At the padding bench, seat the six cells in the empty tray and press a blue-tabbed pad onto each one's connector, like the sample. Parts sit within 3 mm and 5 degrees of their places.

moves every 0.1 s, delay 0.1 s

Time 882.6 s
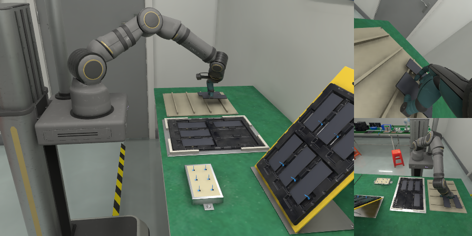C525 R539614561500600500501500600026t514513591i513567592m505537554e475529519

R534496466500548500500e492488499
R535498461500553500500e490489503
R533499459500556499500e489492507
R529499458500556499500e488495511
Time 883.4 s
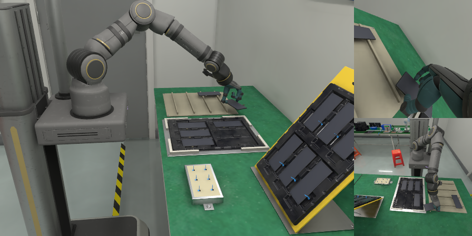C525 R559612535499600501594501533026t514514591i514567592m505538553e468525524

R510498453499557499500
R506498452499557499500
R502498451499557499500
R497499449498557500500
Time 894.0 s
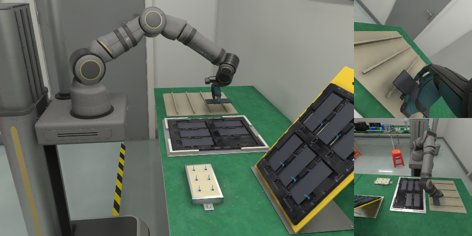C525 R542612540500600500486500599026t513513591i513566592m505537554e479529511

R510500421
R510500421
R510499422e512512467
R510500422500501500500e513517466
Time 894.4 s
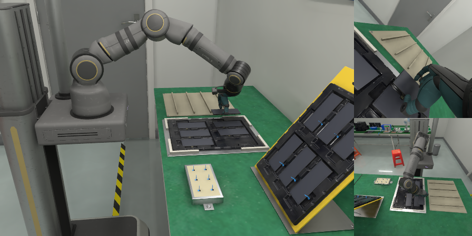C525 R546612509500600501487499599027t513513591i513566592m505538552e483530499

R510502423e512522464
R509506428
R508510437
R506511453
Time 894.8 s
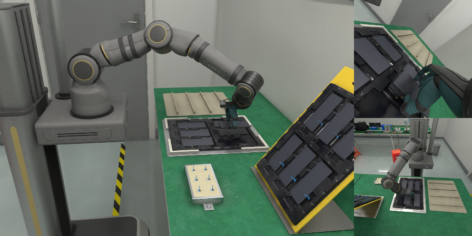C525 R549613483500600501488499599027t513513591i513566592m505538552e488537486

R504510469
R502506484
hold
hold
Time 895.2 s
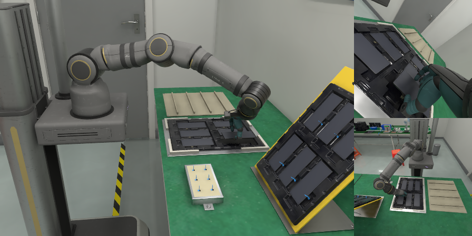C525 R551616472499600501488499599027t513513591i513566592m505538552e490545477

hold
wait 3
R500505500
R500510500499500499500
R500513500
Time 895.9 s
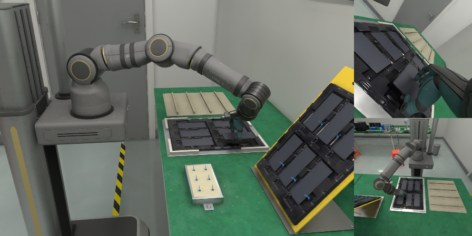C525 R551617472500600501488499599027t513513591i513566592m505538552e490546477

R500510500
R500507500
hold
hold
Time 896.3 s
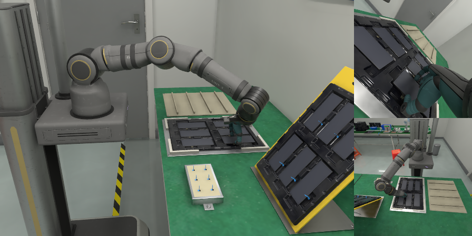C525 R551621472500600500488500599027t513513591i513566591m505538552e490547477

hold
Rt499506498i501493498
Rt500502500i501498500
R500497500t500499500i500501500
R500496500t500498500
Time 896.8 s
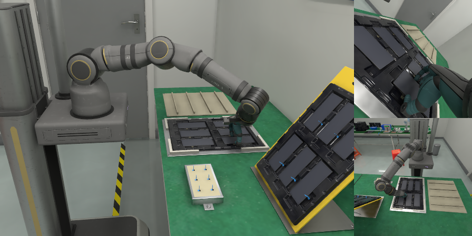C525 R551621472501600500488500599027t513513591i513566592m505538552e490547477

R500493500t499498500i499503500
R499490499t500497500m500499504
R500483499m500498506
R500477500t500498500m500498506
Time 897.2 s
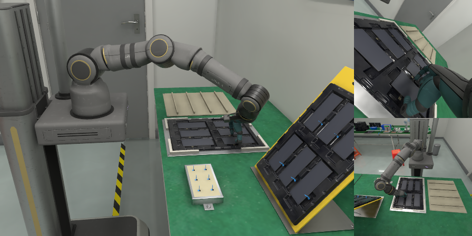C525 R551618472500600500488500599030t513510591i513569592m505537554e490546477

R500476500m500500505
R500480500m500501504
R499488500m500501503
R500494500m500500502
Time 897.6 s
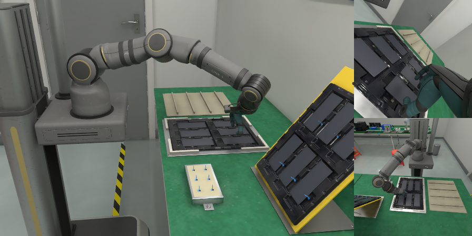C525 R551611472501600500488500599031t513509591i513569592m505537561e489542478

hold
Rm500500501
hold
B499500500
B490501499
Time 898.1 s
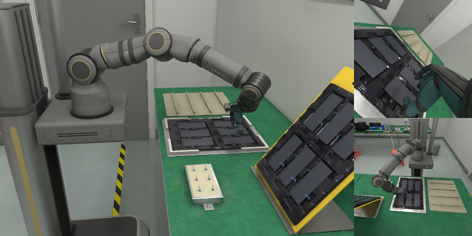C525 R551610472501600500488500599031t513509591i513569592m505537562e489541478

B475502497
B461503496
B454503495
B456503495
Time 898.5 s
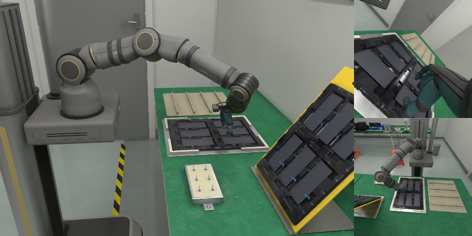C525 R539610470500600500489500599031t513509591i513569592m505537562e480541477

B468503496
B485502499
hold
hold
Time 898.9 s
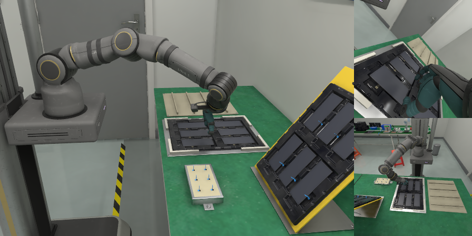C525 R528610469501600500490500599031t513509591i513569592m505537562e466541476

hold
hold
hold
hold
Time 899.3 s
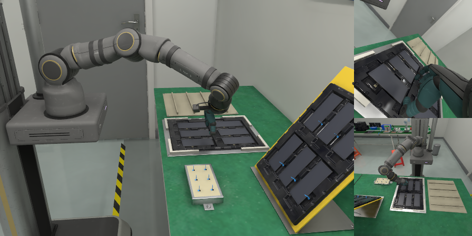C525 R528610469501600500490500599031t513509591i513569592m505537562e466541476

hold
Rt501498503i500503504
Rt501494509i499509510
Rt501487512i500515512
Rt499483509i501513508
Rt500487504i501510502
Rt499493500i501504500
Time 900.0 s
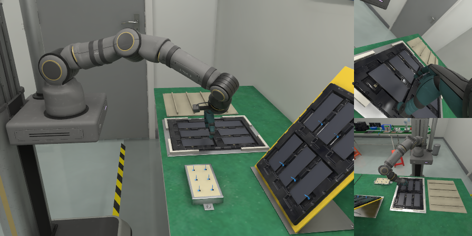C525 R528610469501600500490500599051t514497603i512585604m505537562e466541476

hold
hold
Rt500499500
hold
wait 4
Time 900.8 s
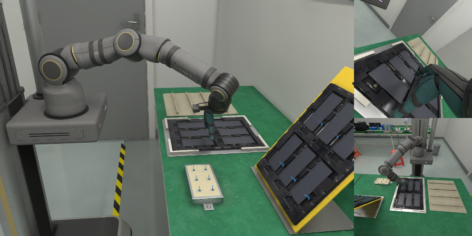C525 R528610469501600500490500599061t513490603i513589604m505537562e466541476

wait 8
R499496493500505500500t500505501i500489502
R497493484500511500500t500510501i500484502
R494492468501522500500t500511501i500484501
R491493453501533500500t500513500i500488500
R488496438502544500500t500512500i500489500
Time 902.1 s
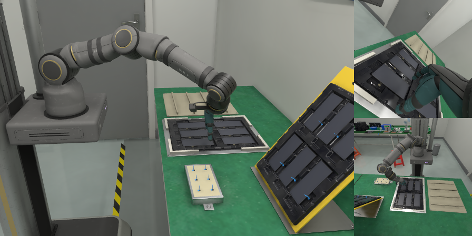C525 R528608464500600500501500600045t513498605i513575606m505537562e465538474

R486498428502551499500t500512500i500488500
R485499423502554499500t500512500i500488500e484482482
R484499422501555499500t500510500i500488500e487486485
R484500422501555499500t500509500i500495500
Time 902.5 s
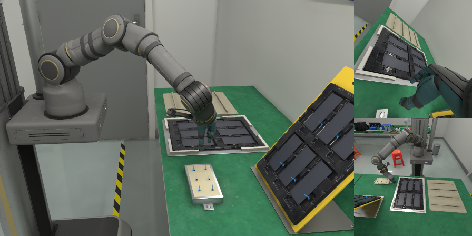C525 R523608441502600502556498583024t513512605i513561606m505537562e460531467

R485500423500555498500t500509500i500494500
R486500428500551498500t500505500i500498500
R488499438500545498500t500503499i501493498m500500499
R491499454500533499500t500501500i500498500m501500500
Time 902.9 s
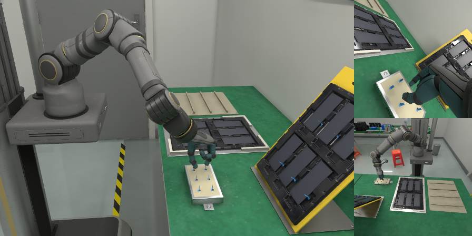C525 R518608413504600501595496531011t513522605i513554606m505537562e456528462

R495500470500522499500i500499500m500500501
R498500485499512500500t500505499i500496499m500500499
R499500494t499502500i499501500m499500500
Rt500502500i500499500
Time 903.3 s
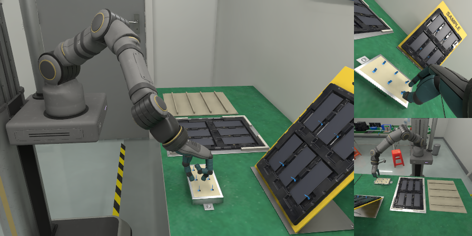C525 R515608400506600500600494498008t513523604i513551605m505537563e455528460

Rt500506499i501495499m500500499
R501500500t500501500i500501500m500500501
Rt500501500
Ri499505501m500500501
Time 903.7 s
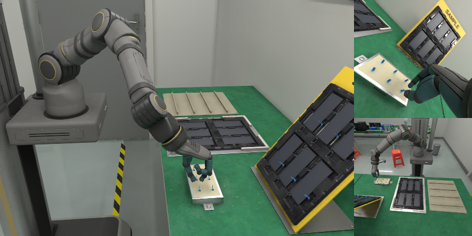C525 R515608400505600500600495497001t513528604i514547604m505537562e455527460

hold
hold
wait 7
R501507501t500504500i501495500
R503514501
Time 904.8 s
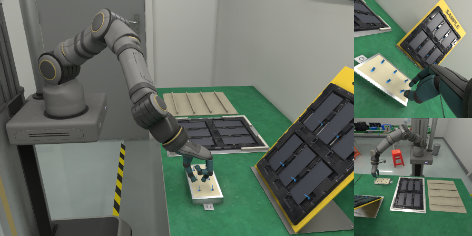C525 R516608400505600499600495497005t513527604i513552605m505537563e455528460

R503516501t500504500
R502513500t500504500i500495500
R500508500t500504500i500495500
hold
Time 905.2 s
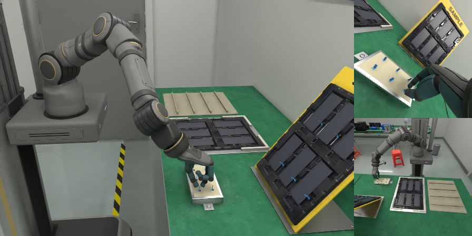C525 R516612400505600500600495497000t513531604i514547605m505537563e456530459

Rt500504500
Rt500501500i501497499
Rt500502499i501496499m500500498
hold
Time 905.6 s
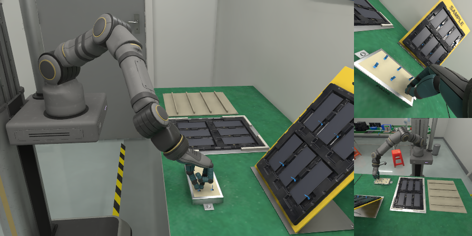C525 R516613400505600499600495497000t513534605i514544606m505537563e456530459

Rm500500497
hold
hold
R500494500e502500503
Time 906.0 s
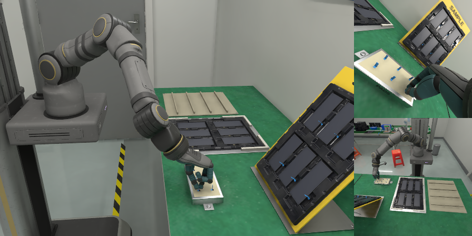C525 R516613400505600499600495497000t513533604i514543605m505537560e456530459

R500488501
R502485506
R504486514501500500500
R509490527
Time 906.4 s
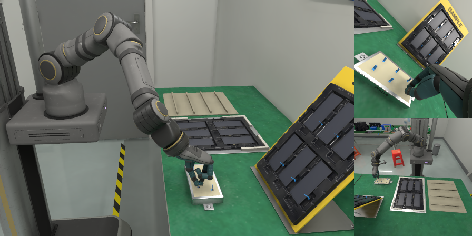C525 R516610401505600499600495497000t513533604i514543605m505537560e456529461

R513493541
R518497555
R520499563
R521500567
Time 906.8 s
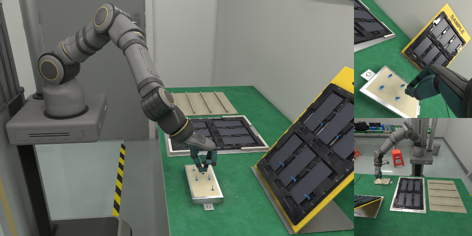C525 R520608413505600500600495497000t513533604i514543605m505537560e455523468

R521500568e496486536
R521499568
R521500568
R522499568
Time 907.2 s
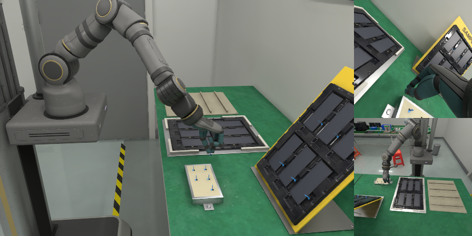C525 R528608437505600500600495497000t513533604i514543605m505537560e454518481

R522500568
R522500568
R521500568
R521500568e500506533
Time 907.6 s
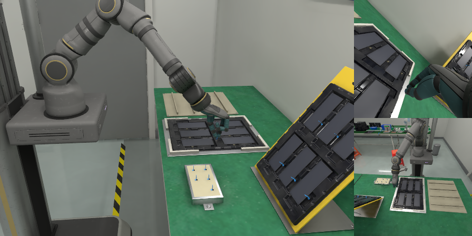C525 R535608461505600500600495497000t513533604i514543605m505537560e452516491

R521502567e501510536
R520507562e504515535
R518511554e505518530
R513512540e505516522
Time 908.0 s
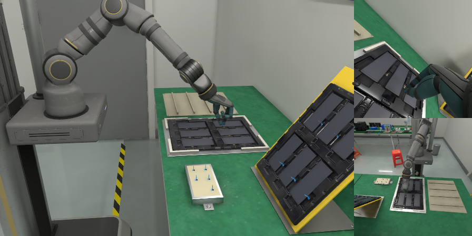C525 R541608482505600500600495497000t513533604i514543605m505537560e452519503

R509511527e504513515
R504506513e502507507
R502503505e501503502
Re500501500
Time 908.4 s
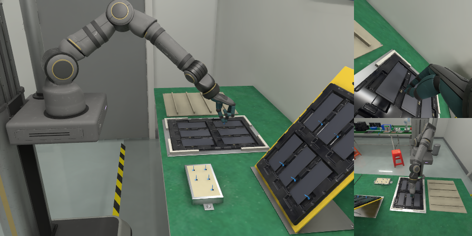C525 R546612496505600500600495497000t513533604i514543605m505537560e454524509

hold
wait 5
R500500499
R500500498
hold
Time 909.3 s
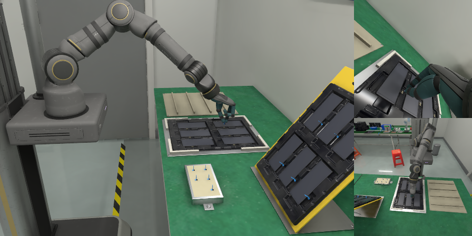C525 R546613496505600500600495497000t513533604i514543605m505537560e454524509

hold
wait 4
R500504501500499500500
R500508501
R501510501
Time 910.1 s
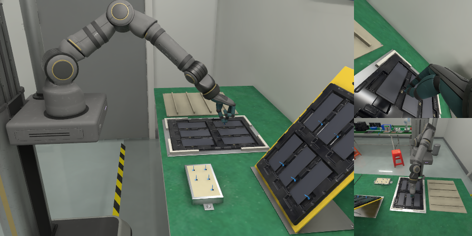C525 R546613496505600500600495497000t513533604i514543605m505537560e454524509

R501508500
R500505500
R500503499
R500500499
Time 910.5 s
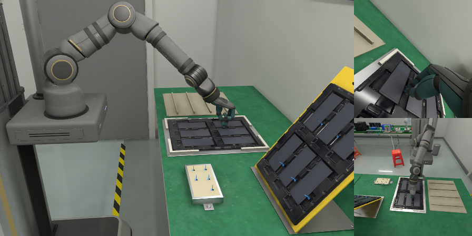C525 R546616497505600500600495498000t513533604i514543605m505537560e455525508

hold
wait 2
Rt501502499i500498499
Rt500501500i500499500
Rt500499500i500501500
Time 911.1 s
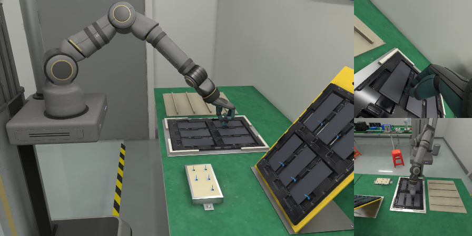C525 R546616497505600500600495498000t513532604i514542605m505537560e455525508

Rt500499500i500502501
Rt500498500i500503501
Rt500498500i500504501
Rt500495500i499508500
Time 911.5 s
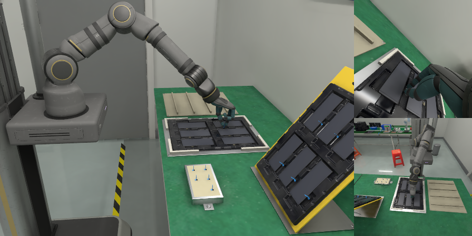C525 R546616497505600500600495498000t513530605i514544606m505537560e455525508

Ri499508500m500500502
Rt500498500i499506499
hold
Rm500500501
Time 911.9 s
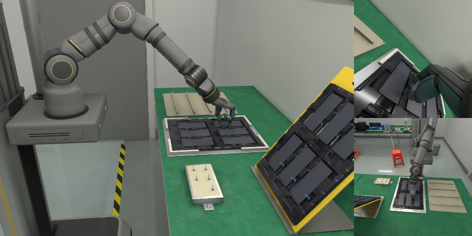C525 R546616497505600500600495498005t513527605i514551605m505537561e455525508

Rm500500501
R500499500
R500496500
R500492500
R500489499
R499487498
